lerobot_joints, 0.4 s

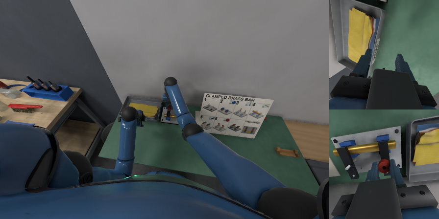R joints -27 44 61 1 -108 -155, 598 49 957, -6 -2 -100, -3 100 -1, 28. L joints 1 -4 134 0 -108 -86, 445 220 974, 38 0 -93, -92 -8 -37, 58. Torso joints 705. Base. Head 9 54. Camera 102 11 1621, 57 9 -81, 15 -99 0
{"right_j1.pos": -26.7, "right_j2.pos": 44.0, "right_j3.pos": 61.0, "right_j4.pos": 0.7, "right_j5.pos": -108.4, "right_j6.pos": -154.7, "right_grip.pos": 30, "left_j1.pos": 0.6, "left_j2.pos": -3.6, "left_j3.pos": 133.6, "left_j4.pos": 0.1, "left_j5.pos": -108.0, "left_j6.pos": -85.8, "left_grip.pos": 62, "t1.pos": 705.3, "forward.pos": 0.0, "left.pos": 0.0, "turn_left.pos": 0.0, "pan.pos": 8.6, "tilt.pos": 54.4}

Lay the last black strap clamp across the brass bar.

{"right_j1.pos": -26.7, "right_j2.pos": 46.3, "right_j3.pos": 55.3, "right_j4.pos": 1.0, "right_j5.pos": -106.5, "right_j6.pos": -157.4, "right_grip.pos": 0, "left_j1.pos": 0.6, "left_j2.pos": -3.6, "left_j3.pos": 133.7, "left_j4.pos": 0.1, "left_j5.pos": -108.1, "left_j6.pos": -85.8, "left_grip.pos": 62, "t1.pos": 705.3, "forward.pos": 0.0, "left.pos": 0.0, "turn_left.pos": 0.0, "pan.pos": 8.6, "tilt.pos": 54.4}
